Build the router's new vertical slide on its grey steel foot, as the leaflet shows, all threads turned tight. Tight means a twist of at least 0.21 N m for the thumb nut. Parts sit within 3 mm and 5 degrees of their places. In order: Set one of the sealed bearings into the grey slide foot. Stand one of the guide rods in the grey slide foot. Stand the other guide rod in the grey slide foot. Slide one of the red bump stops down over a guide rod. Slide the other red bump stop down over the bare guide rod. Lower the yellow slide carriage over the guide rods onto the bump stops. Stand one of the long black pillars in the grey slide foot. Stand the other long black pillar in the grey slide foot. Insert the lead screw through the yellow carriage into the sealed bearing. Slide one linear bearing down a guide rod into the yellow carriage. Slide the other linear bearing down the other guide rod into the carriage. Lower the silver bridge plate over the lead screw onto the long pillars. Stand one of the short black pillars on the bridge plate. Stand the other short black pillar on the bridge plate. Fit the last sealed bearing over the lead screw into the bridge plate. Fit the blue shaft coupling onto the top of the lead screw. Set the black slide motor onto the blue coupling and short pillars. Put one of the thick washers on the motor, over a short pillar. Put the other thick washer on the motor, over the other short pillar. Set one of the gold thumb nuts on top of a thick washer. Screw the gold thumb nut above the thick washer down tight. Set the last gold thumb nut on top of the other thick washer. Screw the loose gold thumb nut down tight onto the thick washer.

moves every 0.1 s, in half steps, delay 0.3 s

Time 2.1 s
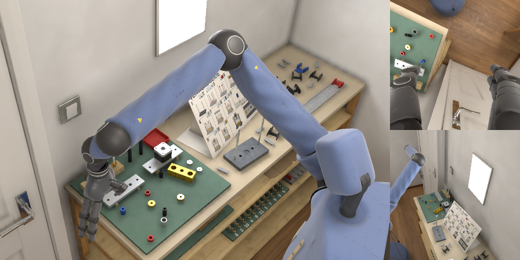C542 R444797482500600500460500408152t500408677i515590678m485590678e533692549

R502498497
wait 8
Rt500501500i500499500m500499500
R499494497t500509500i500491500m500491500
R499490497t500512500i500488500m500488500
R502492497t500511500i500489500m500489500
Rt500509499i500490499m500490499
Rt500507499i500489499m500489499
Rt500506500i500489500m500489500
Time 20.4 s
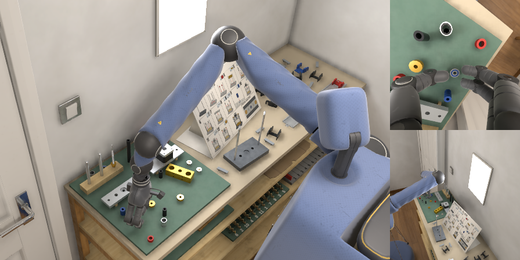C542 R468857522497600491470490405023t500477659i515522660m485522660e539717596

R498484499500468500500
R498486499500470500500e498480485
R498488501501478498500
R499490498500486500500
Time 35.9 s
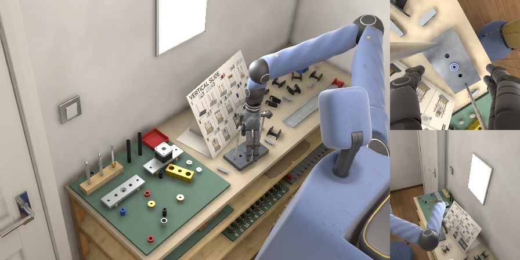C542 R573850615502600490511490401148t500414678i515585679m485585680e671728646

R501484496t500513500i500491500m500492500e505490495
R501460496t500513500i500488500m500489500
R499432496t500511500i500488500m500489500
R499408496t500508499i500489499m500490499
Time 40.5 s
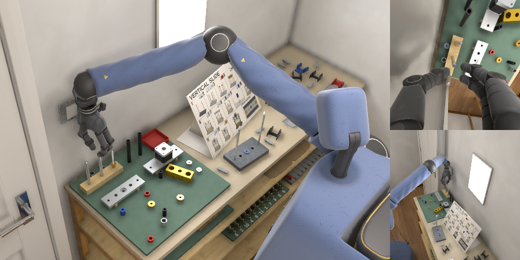C542 R426818570508600500587493450022t500477677i515521678m485521678e530703572

R501500498
R501512498501500502500
R499528498501500504500
R501544498
R501552496
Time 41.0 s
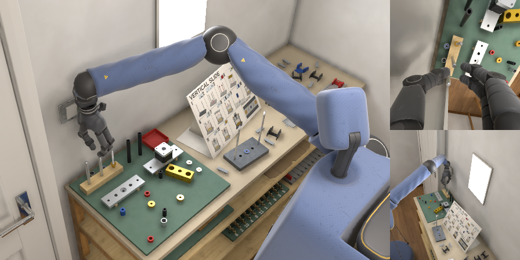C542 R426818570508600500587493450022t500477677i515521678m485521678e530703572

R501548498
R501540498
R501530498
R503522497
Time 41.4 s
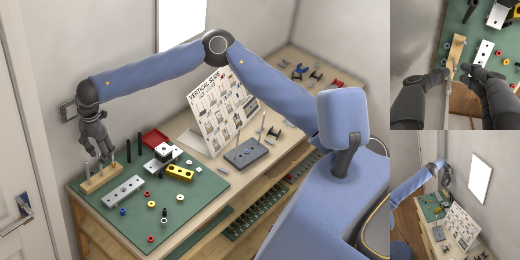C542 R426828570506600500587494450022t500477677i515521678m485521678e529708576

R503512497
R501502498
hold
hold
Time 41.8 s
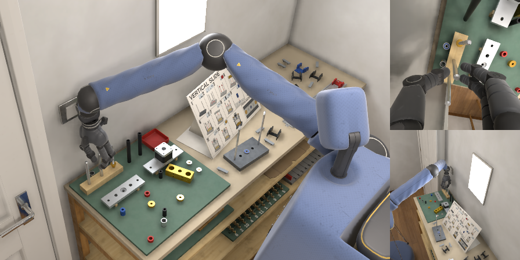C542 R426835570506600500587495450022t500477677i515521678m485522678e528713577

Rt500503500i500497500m500497500
Rt500505500i500496500m500496500
Rt500505500i500495500m500496500
Rt500505500i500495500m500496500
Rt500505500i500495500m500496500
Rt500505500i500495500m500496500
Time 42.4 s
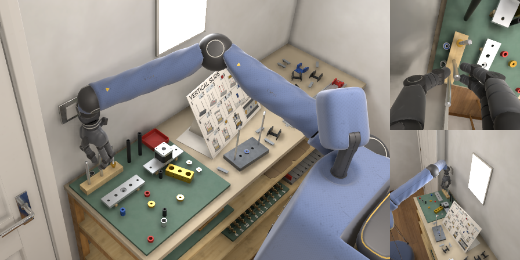C542 R426835570506600500587495450018t500480677i515520678m485520678e528713578

Rt500505500i500495500m500496500
Rt500501500i500499500m500496500
Rt500499500m500496501
Ri500500499m500496500
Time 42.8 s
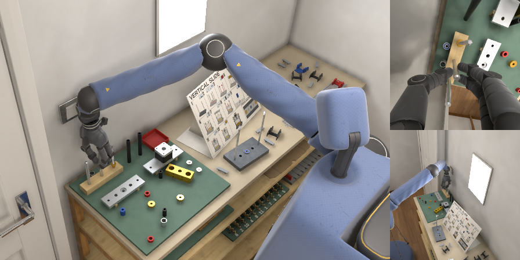C542 R426835570506600500587495450007t500485677i515514678m485515678e528713578

Rm500495500
Rt500505498i500497499m500498499
Rt500508497i500494498m500497498
Rt500511496i500491497m500495497
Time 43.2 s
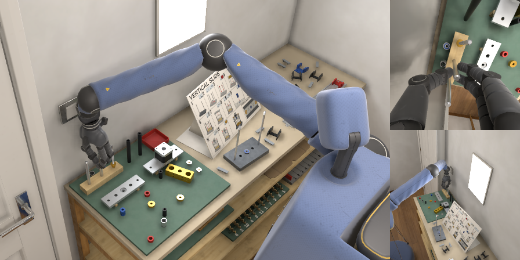C542 R426835570506600500587495450005t500485677i515514678m485511678e528713578

Ri500491497
Rt500508497i500490497
Ri500489496
hold
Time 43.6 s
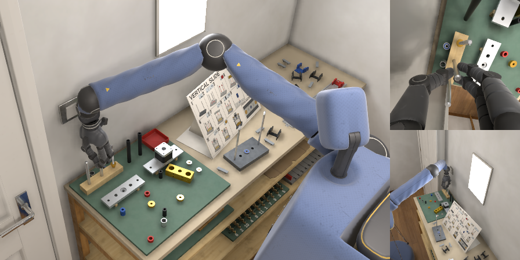C542 R426835570506600500587495450000t500488676i515514678m485507676e528713578

hold
R501476498
R502452499
R504430499
R509416498
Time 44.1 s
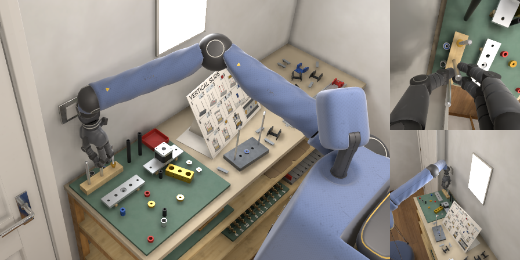C542 R426835570506600500587495450000t500489676i515514678m485504676e528713578

R524406502
R543408509
R566418517501502498500
R581430521
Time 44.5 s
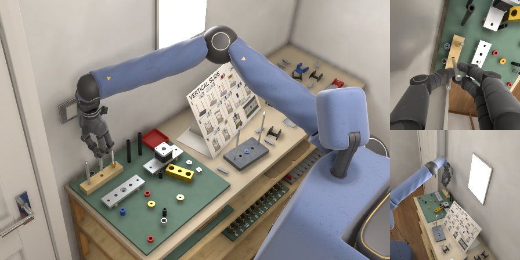C542 R427820570506600500587495450000t500489676i515514678m485504676e531705576

R593446524499504498500e573452552
R599458526499504498500e577458555
R601464526
R601466524499504496500
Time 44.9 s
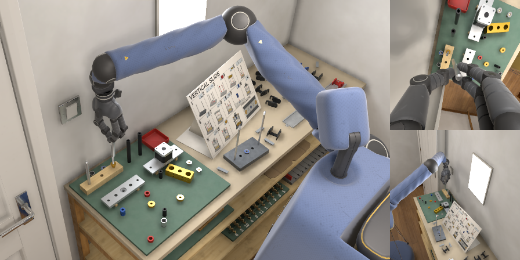C542 R441803574506600501586495449000t500489676i515514678m485504676e544692584

R601466524
R601468524
R601468526501504498500e584474542
R601468526e586474537
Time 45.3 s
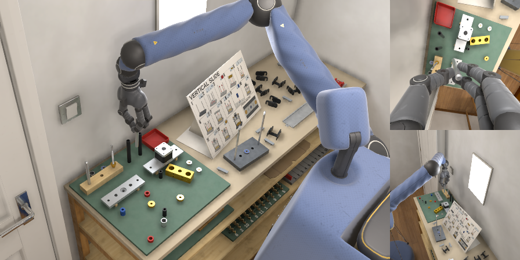C542 R463796580507600500585494447000t500489676i515514678m485504676e562682596

R601466524499504496500e586478535
R601468524e587484533
R601468526499504496500e591468515
R601470526e593456501
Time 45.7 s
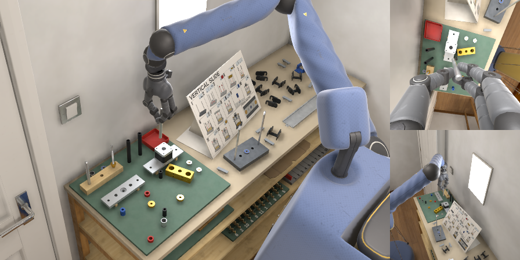C542 R485789586507600500583494445000t500489676i515514678m485504676e583676606

R601470524e594466506
R601472524501504498500t500507497i500488495e595484516
R603476527e596494521
R603480527499504496500e594500518
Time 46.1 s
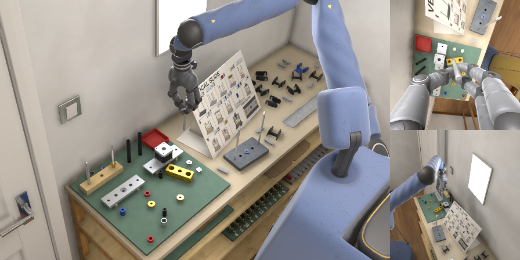C542 R507783592508600499582493443000t500489676i515514678m485504676e604669610

R603482527499504496500e593504516
R601486526e595506514
R603490527501504496500e595510514
R605498525e595518516
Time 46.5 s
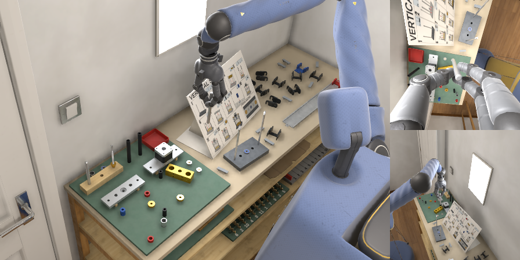C542 R529779598509600498580492441000t500489676i515514678m485504675e626666614

R601514526499502496500e590526519
R591534524499504496500e579536522
R570562518e554546531
R547584510e530564545
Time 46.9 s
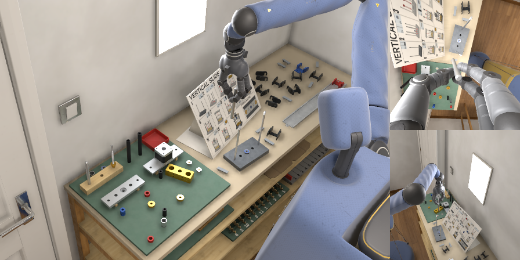C542 R551778604509600498579491439000t500489676i515514678m485504675e649668617

R522598504
R506604500
R501604498e477552540
R501602496e478552536
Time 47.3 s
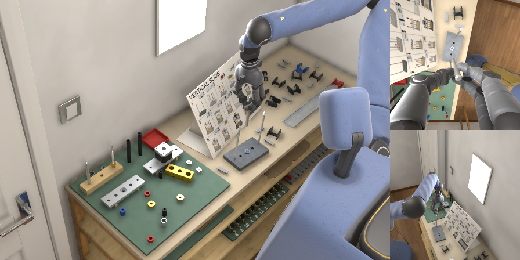C542 R565793608511599497578490438000t500489676i515514678m485504675e661678624

R501596496e479552534
R501590496e479550532
R499566498e485540525
R499542496e494530517
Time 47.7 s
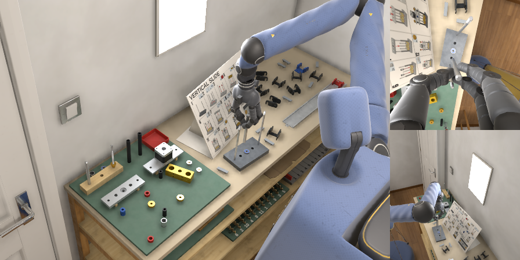C542 R565817608512599497578489438000t500489676i515514678m485504675e655689632

R501518496e502516509
hold
hold
hold
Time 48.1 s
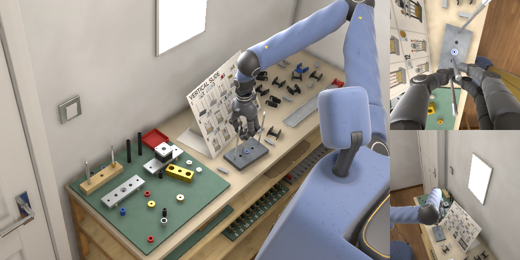C542 R565830608512599497578489438000t500489676i515514678m485504675e650697637

Rt500506498i500487495
hold
R499496498
hold
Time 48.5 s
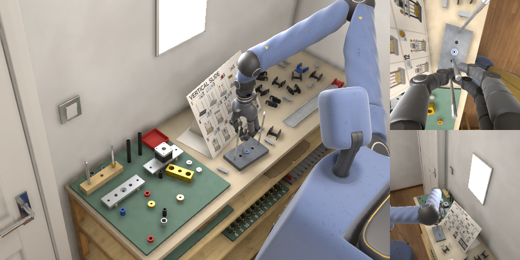C542 R565830608511599498578490438000t500489676i515514678m485504675e651698637

R499496496
hold
hold
hold
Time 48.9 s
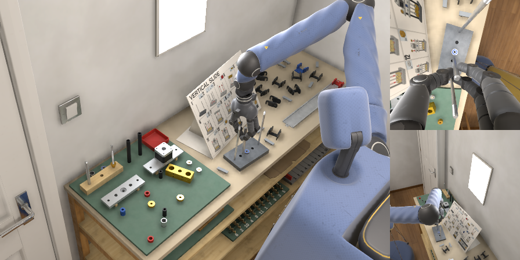C542 R565830608511599498578490438000t500488677i515513678m485504675e650698637

hold
R499500496501500502500
R498502493501500504500
R498502493501500504500e518524511
R498502493501500504500e519534515
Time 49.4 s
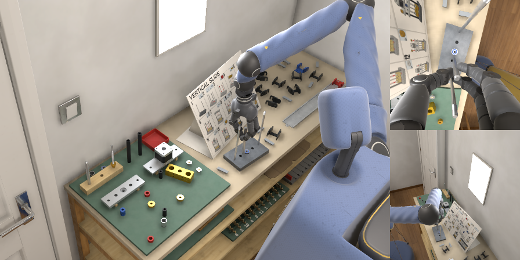C542 R565830608511599498578490438000t500488677i515513678m485504675e650698637

Re519534515
R499502496499500504500
R498504493e514522510
R500504494501500502500
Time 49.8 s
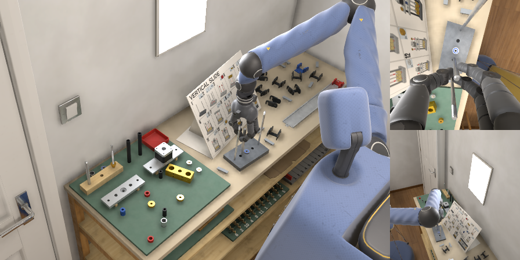C542 R565831608508600498578493438000t500488677i515513678m485504675e653701639

R499506496
R499506498
R501506498
R501506498
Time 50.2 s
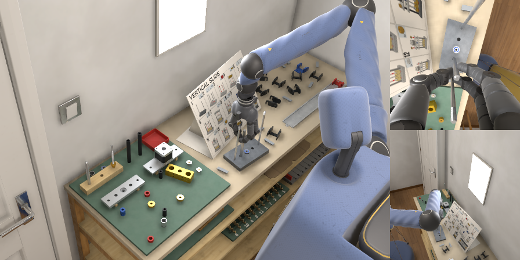C542 R564833607506600498578494438000t500488677i515513678m485504675e654705640

R501508496
R501508496
R501506498
R501502498
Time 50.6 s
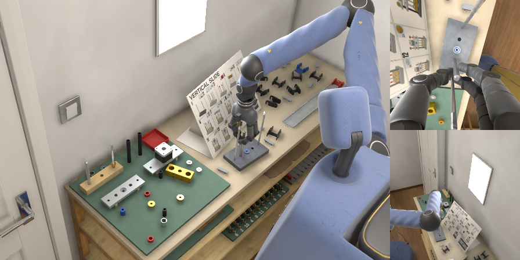C542 R564835607506600498578495438000t500488677i515513678m485504675e654706641

hold
hold
hold
R499500498t500504499i500494498
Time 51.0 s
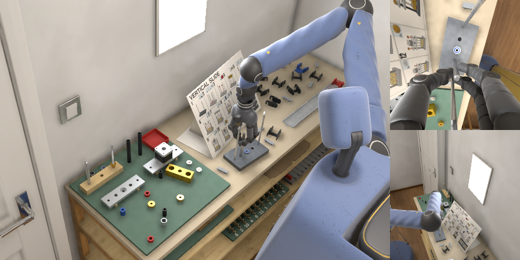C542 R564837607506600498578494438000t500488677i515513678m485504675e653707641

Rt500499500i500499500
Rt500498500i500502500m500502500
Rt500497500i500503500m500503500
Rt500497500i500504500m500505501
Rt500494500i500506500m500509501
Ri500504500m500510502
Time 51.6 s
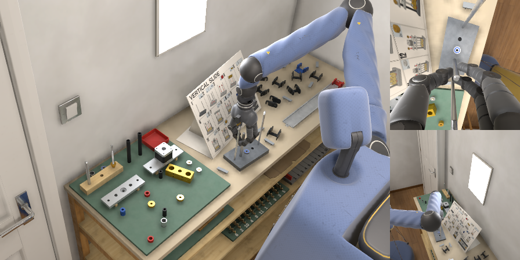C542 R564837607506600498578495438001t500486677i515515678m485504675e653707641

Ri500501500m500509502
hold
Rm500503501
hold
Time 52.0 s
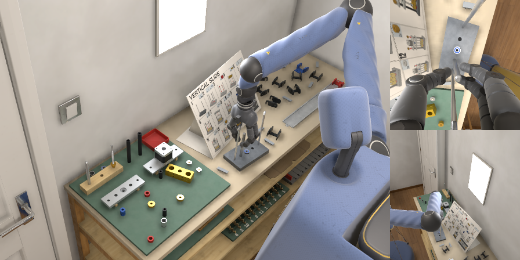C542 R564837607506600498578495438014t500481677i515520678m485514677e653707641

hold
Rm500501500
R501486496t500497500i500503500m500504500
R501464496
R501436496e524472486
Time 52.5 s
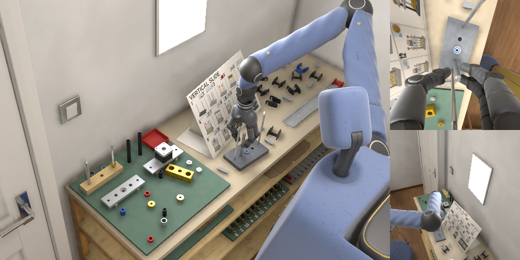C542 R564837607506600498578495438016t500480677i515519678m485517678e653707641

R499412496e530460479
R495396495e527454474
R491392494e520452472
R470400488e494450474
